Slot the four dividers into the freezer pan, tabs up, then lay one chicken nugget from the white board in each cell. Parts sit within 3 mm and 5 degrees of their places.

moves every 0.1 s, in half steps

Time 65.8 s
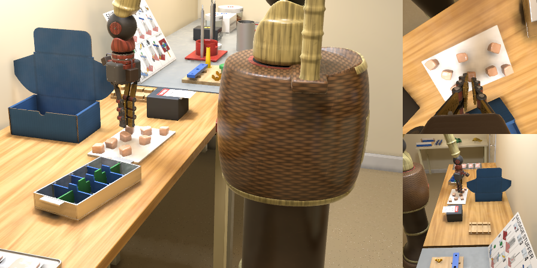C521 R446656678501600499432500427008e483488665

hold
hold
hold
hold
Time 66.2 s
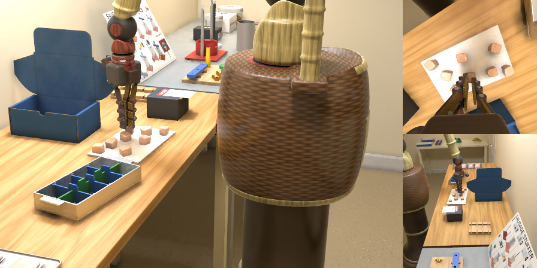C521 R446656677500600500432500427008e483489665

hold
hold
R502498498
hold
hold
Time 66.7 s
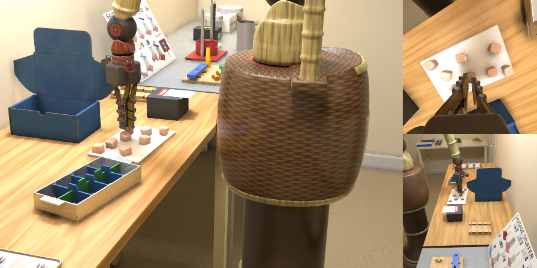C521 R446656677500600500432500427008e482489665

hold
R502498500500500500527
hold
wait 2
R502496502
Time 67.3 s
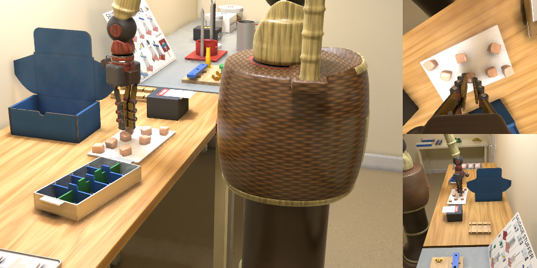C521 R446656677500600500432500427018e482489665

hold
hold
hold
R500500498500502500500
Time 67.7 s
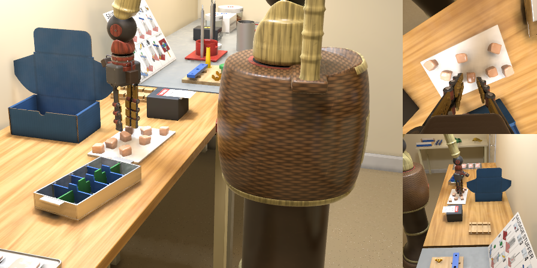C521 R446656677500600500432500427035e482489665

R499508494500506500500
R501516492500508502500
R503522495
R504518499500502500500
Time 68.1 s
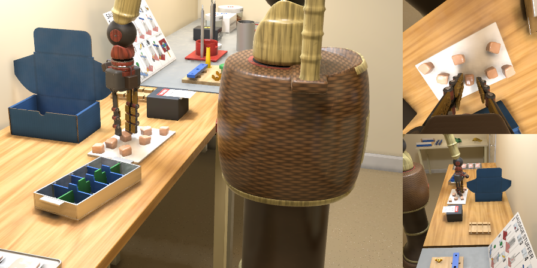C521 R446660676500600500429500430035e481491665

hold
R500498500
hold
hold
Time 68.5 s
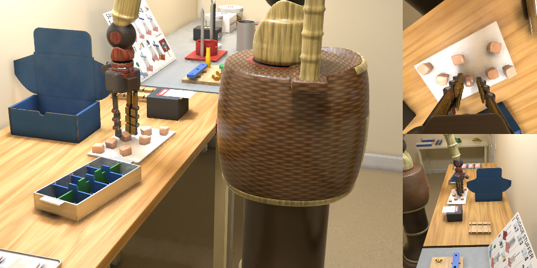C521 R446661676500600500429500430035e480493665

R502498500500500500488
hold
hold
R502496502
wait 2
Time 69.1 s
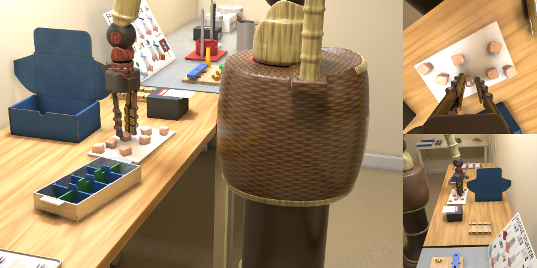C521 R446661676500600500429500430024e480493665

hold
R502498500500500500497
hold
hold
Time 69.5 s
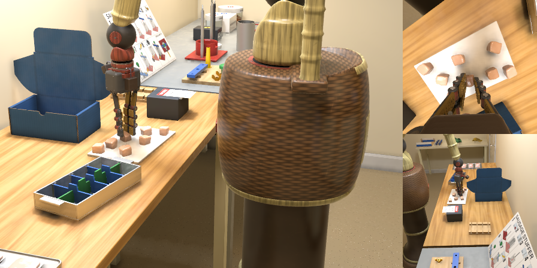C521 R446661676500600500429500430021e480493665

R502482500
R502456500
R503436493500506502500
R505432485500520500500
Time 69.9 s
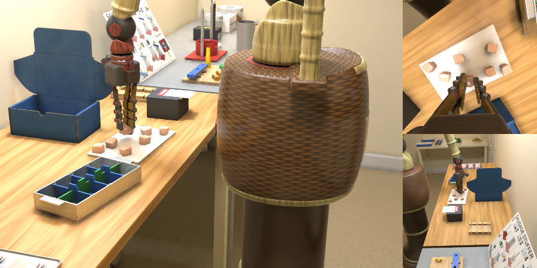C521 R446654676500600500428500431021e484487663

R506442466500532500500
R505456448500536500500
R508472433500536500500
R507484428500536500500
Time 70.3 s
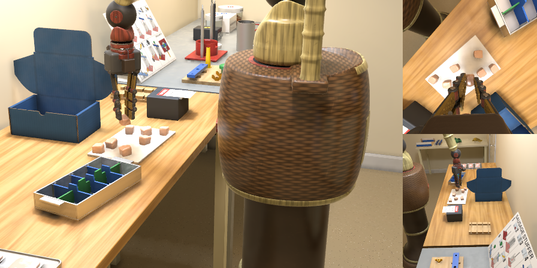C521 R447645666499600501413500450021e489479656

R510492425498538498500
R509494427498538500500
R511496427498538500500
R511498427498536500500
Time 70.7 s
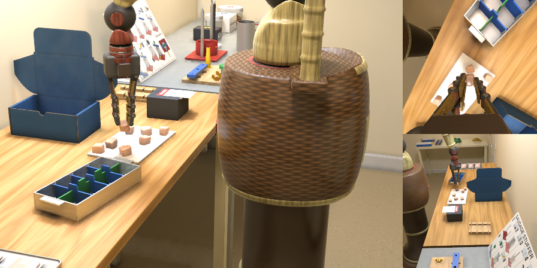C521 R448644651500600501403500475021e489478646

R509498427498536500500
R509498427498538500500
R509498427498538500500
R509498427498538500500
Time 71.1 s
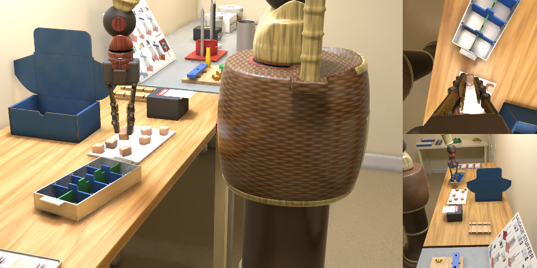C521 R450644635500600501400500501021e490478637

R511496429498538500500
R511498429498538500500
R509498427498536500500
R509500427498536500500
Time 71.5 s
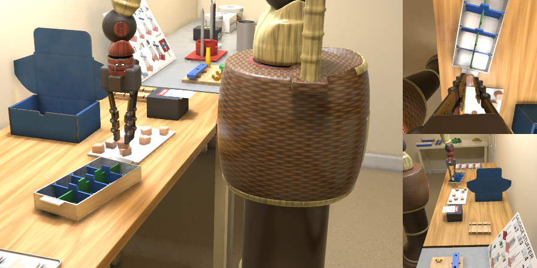C521 R451644620500600501404500527021e491478627

R508502431498536500500
R509510439498534500500
R506516458498524500500
R505522483
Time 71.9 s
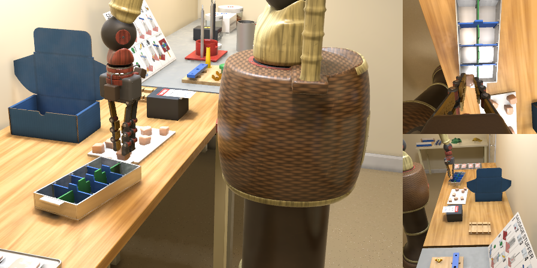C521 R452647607500600501412499548021e491480619

R502518500
R503508504
R502500502
hold
